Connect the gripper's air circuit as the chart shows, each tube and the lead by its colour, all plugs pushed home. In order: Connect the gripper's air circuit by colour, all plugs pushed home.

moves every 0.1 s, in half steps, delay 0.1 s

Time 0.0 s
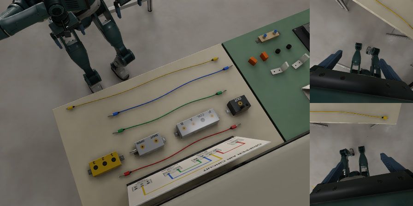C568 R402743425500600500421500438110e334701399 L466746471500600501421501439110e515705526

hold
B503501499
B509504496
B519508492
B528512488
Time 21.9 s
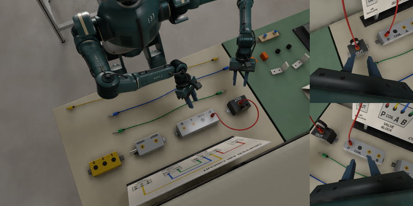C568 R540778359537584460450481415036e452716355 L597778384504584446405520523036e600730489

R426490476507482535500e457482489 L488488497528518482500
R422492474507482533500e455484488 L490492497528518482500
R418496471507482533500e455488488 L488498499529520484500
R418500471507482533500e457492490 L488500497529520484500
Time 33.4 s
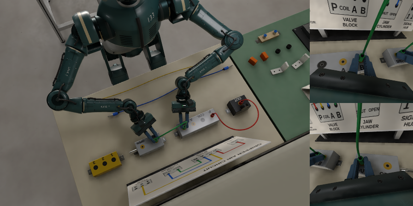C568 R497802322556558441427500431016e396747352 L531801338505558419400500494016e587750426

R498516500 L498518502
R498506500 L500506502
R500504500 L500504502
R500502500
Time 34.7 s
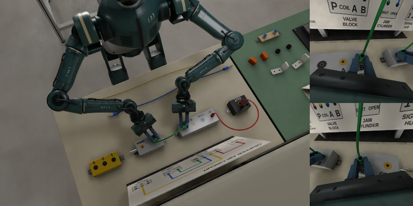C568 R497802322555560442427500431016e396745352 L531801338505560420400500494016e587749426

hold
hold
R500500498
hold
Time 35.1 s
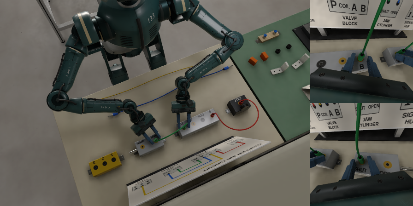C568 R497803322555560442427501431036e396745352 L531802339505560420400500494036e587750426

R496494506 L501494508
R485482517 L500482524
R474470526 L497470536
R472464530 L497462542e517478517
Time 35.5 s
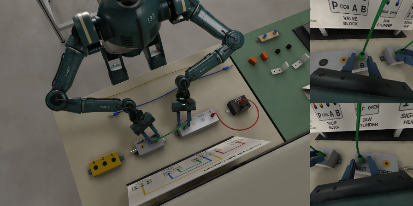C568 R495801324555560442427501431036e394744352 L531800341505560420400500494036e588749427

R476470524 L497468534e513478513
R489484511
hold
hold
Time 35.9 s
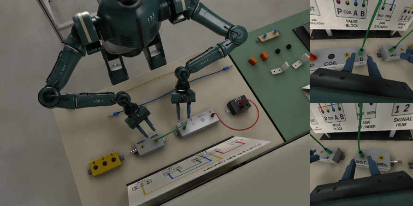C568 R490795329555560442427501431036e389741354 L530794348505560420400500494036e591745430

hold
hold
R493486507501494510500 L503486512506504496500
R487468517503490518500 L508470527515510491500
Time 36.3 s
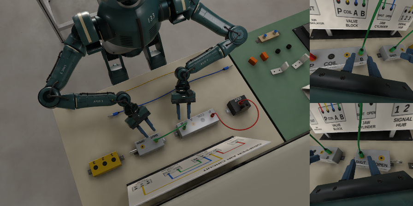C568 R490795329555561443428500431036e389741354 L530794348504561421400500495036e591745430

R480456524504486524500 L515456537521514486500
R476454528506482531500 L518454546527518484500
R474456528507480533500e498430502 L522456548529518484500e511462517
R474460528507480533500e500458504 L526460550529518484500e514438531
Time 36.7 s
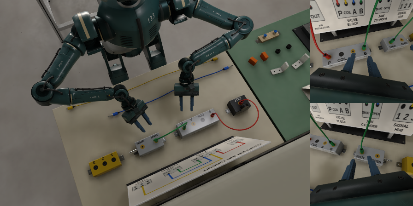C568 R486785334548573451438489423036e387731354 L534784356503573432401511507036e594734433

R474464526507482533500e504446504 L532468551529520484500e511430533
R470470522507482533500 L536470549528520482500
R472476518505482535500 L542478550530518482500
R470484518507480535500 L546484550530518482500
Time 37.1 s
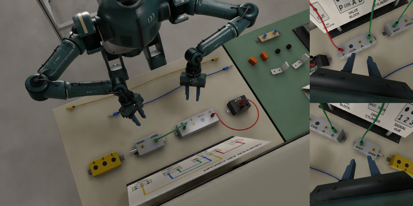C568 R480778340535585461453480414036e387718355 L541778368505585448405520525036e597723441

R471486516507480533500 L548488548530518482500
R469490516505482533500 L552492550530518482500
R469496514505482533500 L556498551527518484500
R469500514507482533500 L558500553530518482500
